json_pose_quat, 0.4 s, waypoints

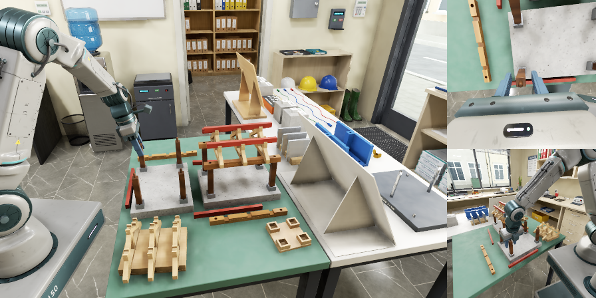R 233 436 123, 24 7 -97, 26 -97 -1, 42. Base. Camera 606 -452 637, -6 87 -49, 100 7 0
{"arm": {"position": [0.233, 0.436, 0.123], "rotation": [0.019, -0.983, -0.131, -0.125], "gripper": 0.042}, "base": [0.000, 0.000, 0.000]}

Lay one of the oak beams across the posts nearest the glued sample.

{"arm": {"position": [0.233, 0.437, 0.129], "rotation": [0.019, -0.983, -0.130, -0.125]}}
